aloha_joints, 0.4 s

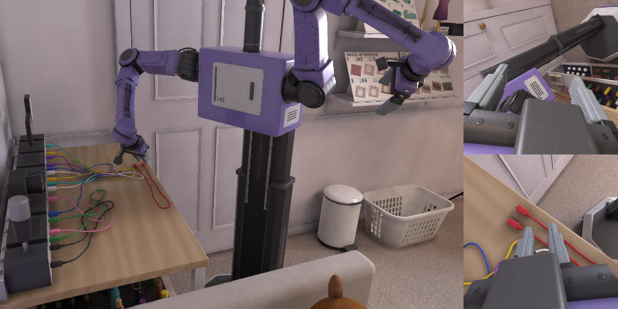R joints 108 89 26 125 -67 -114 -117, 164 -417 69, -63 -24 -74, -29 95 -7, 23. L joints 157 -6 -90 124 30 -119 63, 35 438 455, -48 -56 -67, 69 24 -69, 94. Torso joints 838. Base. Camera 1177 722 675, -77 -53 -36, -59 81 5
[2.737, -0.097, -1.566, 2.169, 0.530, -2.069, 1.100, 1.00, 1.878, 1.556, 0.461, 2.182, -1.162, -1.991, -2.040, 0.24, 0.838, 0.000, 0.000, 0.000]

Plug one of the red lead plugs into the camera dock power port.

[2.737, -0.097, -1.566, 2.169, 0.530, -2.069, 1.100, 1.00, 2.164, 1.324, -0.054, 2.370, -1.643, -1.841, -2.349, 0.24, 0.838, 0.000, 0.000, 0.000]
